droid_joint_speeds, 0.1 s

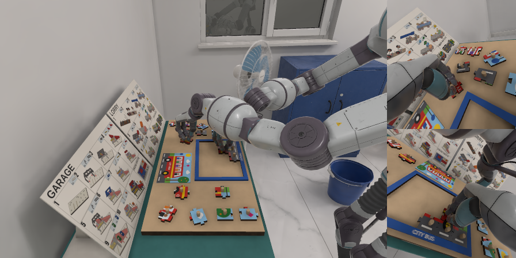R joints 43 41 -50 111 18 -70 52, 659 -146 849, 5 1 -100, 100 6 5, 0, tips 22 48 153, 34 65 155, 9 69 154. L joints 70 1 -65 57 35 -52 23, 842 -207 850, 3 -2 -100, -86 51 -4, 2, tips 21 -46 153, 34 -69 154, 9 -67 154. Torso joints 538. Base. Camera 648 749 1451, 14 -86 -50, -99 -15 -3

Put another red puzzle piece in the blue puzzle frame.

[0.10, 0.07, -0.10, 0.00, 0.13, -0.02, 0.05, 1.00, -0.010, -0.030, 0.010, 0.000, 0.010, 0.010, 0.000, 0.000, 0.010, 0.00, 0.00, 0.00, 0.00, 0.00, 0.00, 0.00, 1.00, 0.000, 0.000, 0.000, 0.000, 0.000, 0.000, 0.000, 0.000, 0.000, -0.001, 0.000, 0.000, 0.00]
